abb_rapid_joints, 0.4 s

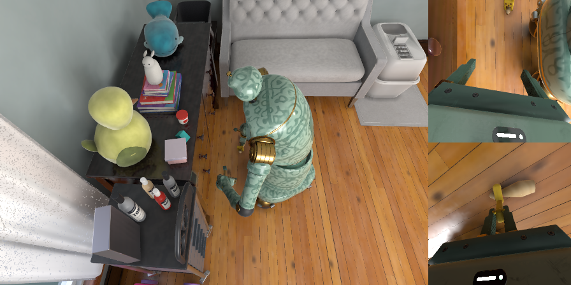R joints 9 18 -25 60 18 -35 48, 262 -284 132, 7 0 -100, -27 -96 -2, 17. L joints 43 38 -73 90 74 -44 -55, 368 102 286, -10 -55 -83, -98 21 -1, 100. Torso joints 13. Camera 318 780 1833, 9 -53 -84, -100 -7 -6
T_ROB_R: MoveAbsJ [9.5,18.2,-25.3,60.2,17.6,-35.0,47.9], vmax, fine, tool0;
T_ROB_R: g_MoveTo 16.9;
T_ROB_L: MoveAbsJ [42.8,38.2,-72.6,89.8,74.0,-43.7,-54.8], vmax, fine, tool0;
T_ROB_L: g_MoveTo 99.6;
Set_torso [13.0];

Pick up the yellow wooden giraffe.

T_ROB_R: MoveAbsJ [9.7,13.6,-22.7,60.0,9.9,-39.1,52.2], vmax, fine, tool0;
T_ROB_R: g_MoveTo 0.0;
